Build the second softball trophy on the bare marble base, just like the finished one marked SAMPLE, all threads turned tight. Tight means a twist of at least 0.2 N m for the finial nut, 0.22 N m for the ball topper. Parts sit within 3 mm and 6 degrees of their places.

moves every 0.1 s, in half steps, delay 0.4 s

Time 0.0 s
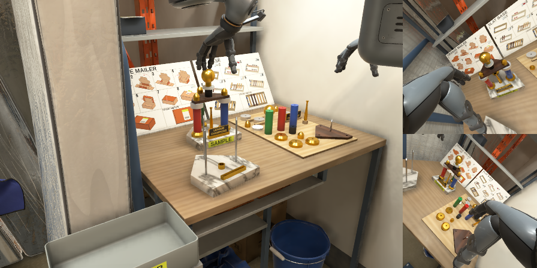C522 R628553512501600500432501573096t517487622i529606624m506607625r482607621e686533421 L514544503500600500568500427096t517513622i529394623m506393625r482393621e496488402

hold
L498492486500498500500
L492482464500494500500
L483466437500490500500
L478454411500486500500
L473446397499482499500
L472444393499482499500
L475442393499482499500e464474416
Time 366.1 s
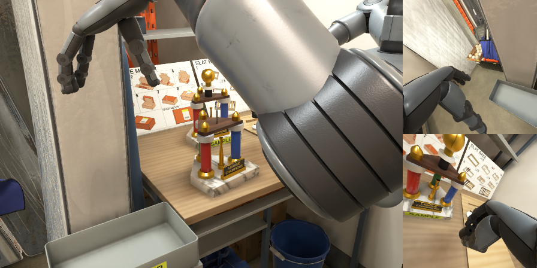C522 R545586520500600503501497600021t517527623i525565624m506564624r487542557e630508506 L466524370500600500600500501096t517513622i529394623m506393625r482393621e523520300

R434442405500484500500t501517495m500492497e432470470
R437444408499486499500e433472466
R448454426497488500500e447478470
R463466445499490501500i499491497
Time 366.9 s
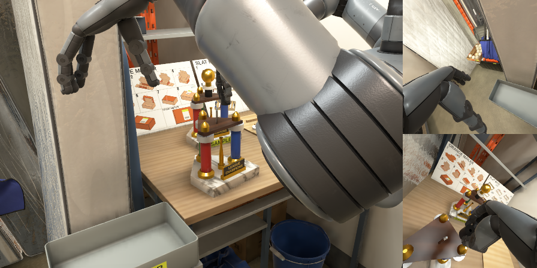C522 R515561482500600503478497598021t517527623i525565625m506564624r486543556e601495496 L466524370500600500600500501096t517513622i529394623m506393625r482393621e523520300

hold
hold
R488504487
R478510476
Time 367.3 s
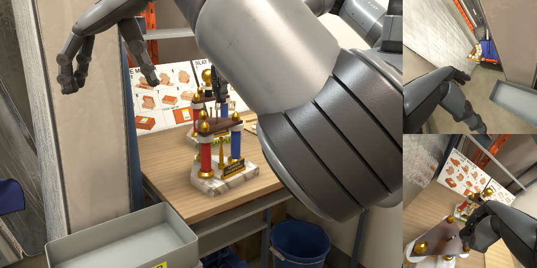C522 R512559478499600502476497597021t517527623i525565624m506564624r486543556e599494494 L466524370500600500600500501096t517513622i529394623m506393625r482393621e523520300

R481512479501500501500
R492512491
R499512499
R501510501
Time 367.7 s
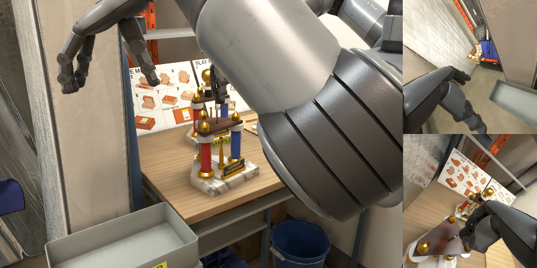C522 R511560476499600502476498597021t517527623i525565624m506564624r486543556e597494493 L466524370500600500600500501096t517513622i529394623m506393625r482393621e523520300

R501506501
hold
hold
hold
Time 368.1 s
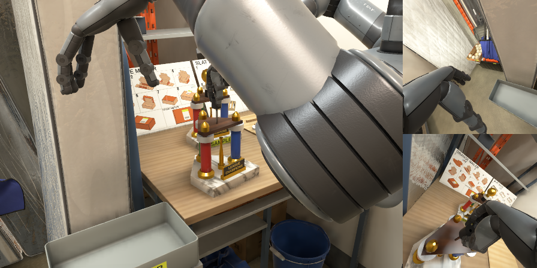C522 R509562474498600503476497597021t517527623i525565624m506564624r486543556e594495492 L466524370500600500600500501096t517513622i529394623m506393625r482393621e523520300

hold
hold
hold
hold
hold
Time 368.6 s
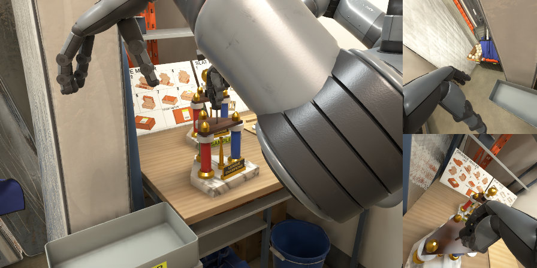C522 R509563474498600503476497597021t517527623i525565624m506564624r486543556e593496493 L466524370500600500600500501096t517513622i529394623m506393625r482393621e523520300

R503520500
R501540501
R500548500t502512498
R500548500e487514501
R500536500
R500520500
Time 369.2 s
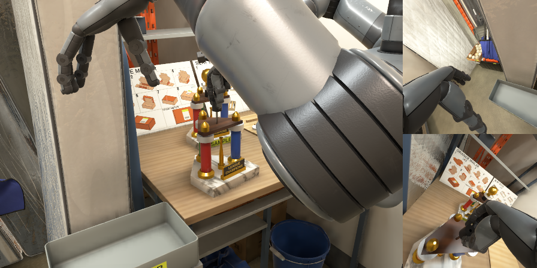C522 R509566474498600503476497597021t517527623i525565624m506564624r486543556e593496493 L466524370500600500600500501096t517513622i529394623m506393625r482393621e523520300

R501510501
Rt502513497m500494498
hold
Rt502516495i499493498m500493497
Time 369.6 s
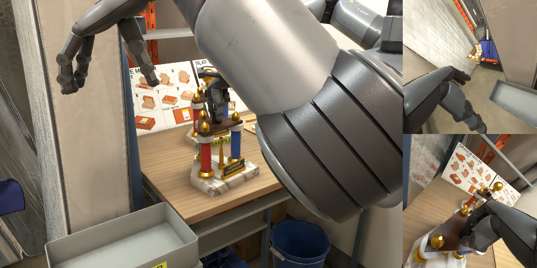C522 R509574474498600503476497597021t517527624i525565624m506564624r486543556e591500493 L466524370500600500600500501096t517513622i529394623m506393625r482393621e523520300

Rt501512497i500494499m500495498
Rt500504499i500498499m500498499
Rt500499500i500501500m500501500
Rt500498500i500501500m500501500
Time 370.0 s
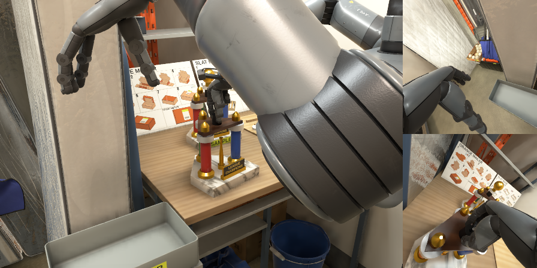C522 R509575474498600503476497597021t518527624i525565624m506564624r486543556e590500494 L466524370500600500600500501096t517513622i529394623m506393625r482393621e523520300

Rt500498500i500502500m500502500
Rt500498500i500503500m500503500
Rt500495500i501506500m500507500r500499502
Rt500490500i501511500m500512500r500499505
Rt499486500i501515500m500516500r500497507
Rt499488500i501513500m500513500r500498507
Rr500499505
Rr500500503
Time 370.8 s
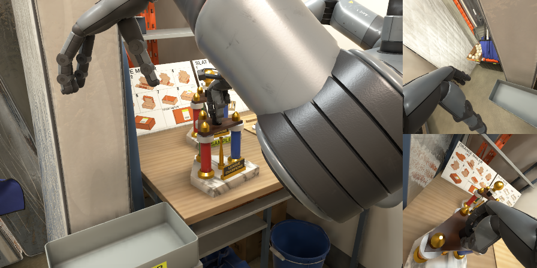C522 R509575474498600503476497597028t518523624i525568624m506567624r486543556e590500494 L466524370500600500600500501096t517513622i529394623m506393625r482393621e523520300

hold
Rr500500501
hold
hold
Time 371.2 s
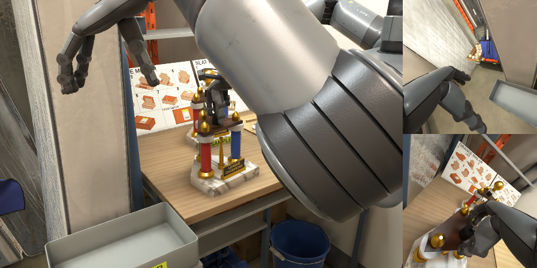C522 R509575474498600503476497597059t517509624i527585624m506584624r487540565e590500494 L466524370500600500600500501096t517513622i529394623m506393625r482393621e523520300

R500496500
R500474500
R500444500
R501414501
R504398507500498500500e533460491
R511414520500492500500
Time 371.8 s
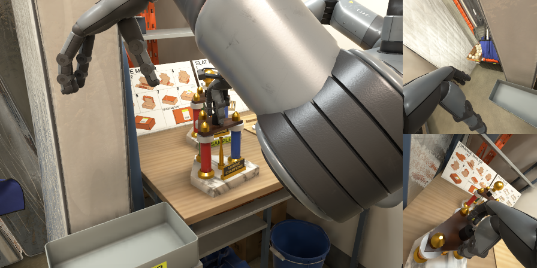C522 R509574474498600503476497597061t516508624i527585624m506585624r487540566e590500494 L466524370500600500600500501096t517513622i529394623m506393625r482393621e523520300

R520442536501486499500
R532484558500478497500
R539520575499472499500
R546550588499468501500e597538544
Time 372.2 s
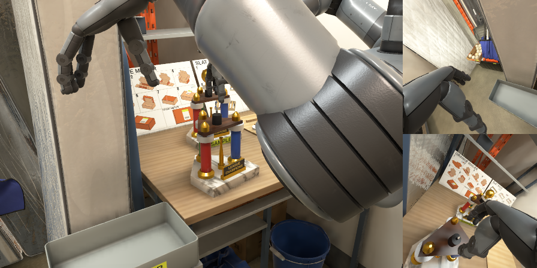C522 R509556475498600503475497597061t516508624i527585624m506585624r487540566e595494492 L466524370500600500600500501096t517513622i529394623m506393625r482393621e523520300

R550564595500464500500e605546537
R551568597500462500500e604550527
R551570597500464500500
R551570597500464500500
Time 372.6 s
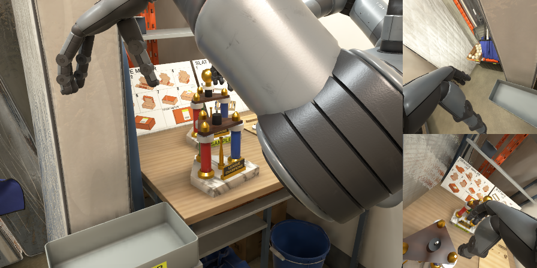C522 R516555489498600503458497591061t516508624i527585624m506585624r487540566e610495498 L466524370500600500600500501096t517513622i529394623m506393625r482393621e523520300

R553570598500462500500
R551570600500462500500
R550570598500464500500e548524493
R551570600500464500500e530514494
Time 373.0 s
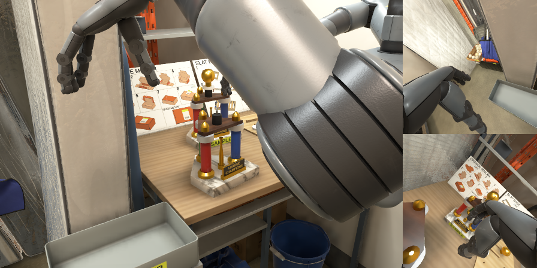C522 R528570510498600502435497576061t516508624i527585624m506585624r487540566e632505505 L466524370500600500600500501096t517513622i529394623m506393625r482393621e523520300

R550568598500462500500e516516499
R547564592500464500500e501516504
R545560587500468500500
R543558585501468499500e484534515
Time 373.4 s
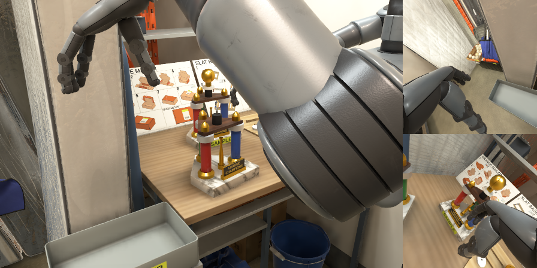C522 R538583529498600502418497558061t516508624i527585624m506585624r487540566e646513504 L466524370500600500600500501096t517513622i529394623m506393625r482393621e523520300

R545560587501466499500e481558520
R538554577501470501500e477556519
R529544558501476501500e475546515
R517524536501484501500
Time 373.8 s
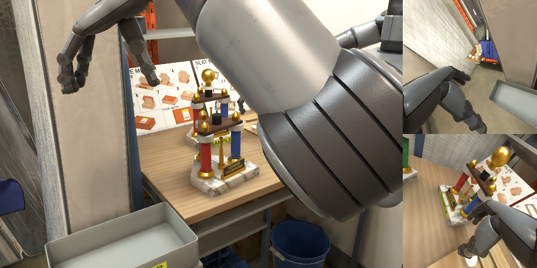C522 R549597549498600501406498535061t516508624i527585624m506585624r487540566e647517505 L466524370500600500600500501096t517513622i529394623m506393625r482393621e523520300

R508510514
hold
hold
hold
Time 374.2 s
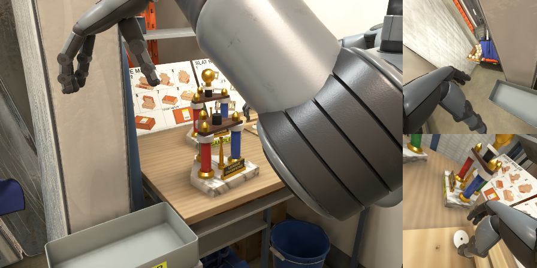C522 R557610567498600501401498513061t516508624i527585624m506585624r487540566e642528509 L466524370500600500600500501096t517513622i529394623m506393625r482393621e523520300

hold
R501520501
R501538499500500497500
R501544499
R500540500500500500500
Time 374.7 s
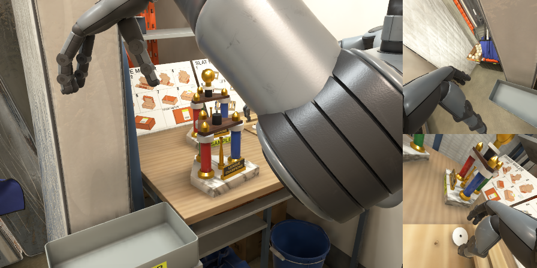C522 R558610567497600501401497511061t516508624i527585624m506585624r487540566e642530509 L466524370500600500600500501096t517513622i529394623m506393625r482393621e523520300

R500524500
hold
hold
hold
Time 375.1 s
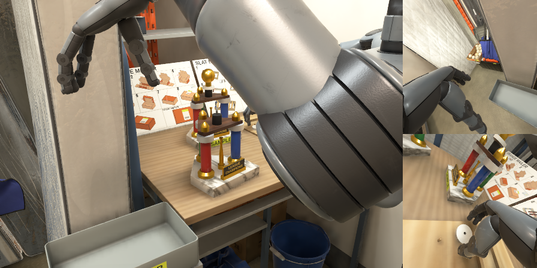C522 R558617567499600501401499511061t516508624i527585624m506585624r487540566e640533510 L466524370500600500600500501096t517513622i529394623m506393625r482393621e523520300

hold
hold
Rt500505500i499494500m500495500
hold
